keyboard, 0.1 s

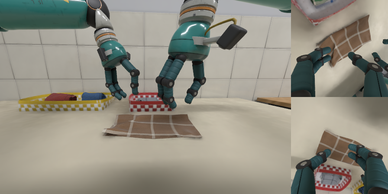R 82 53 226, -7 99 13, -90 0 -43, 42, tips 0 -30 145, 12 29 147, -12 29 146. L -57 49 304, 34 94 -4, 80 -31 -51, 42, tips 0 30 146, 12 -29 147, -12 -29 147. Base. Head -3 12. Camera 932, 0 21 98, 100 0 0

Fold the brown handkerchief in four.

R> a3 f1 e2 thumb 0 -1 0 middle 0 1 0 L> d3 w3 k1 q2 j1 z2 thumb 0 1 0 index 0 -1 0
